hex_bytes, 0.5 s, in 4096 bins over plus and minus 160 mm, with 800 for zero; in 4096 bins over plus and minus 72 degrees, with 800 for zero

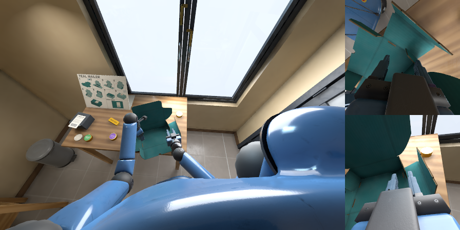R -18 769 390, -25 42 87, 97 4 26, 30. L -241 776 361, -1 100 2, -67 -2 75, 69. Base. Camera 862, 0 82 57, 100 0 0

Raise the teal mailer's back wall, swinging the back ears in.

6C887B4A387D80885CAEA8197DA81C800800800440800800800
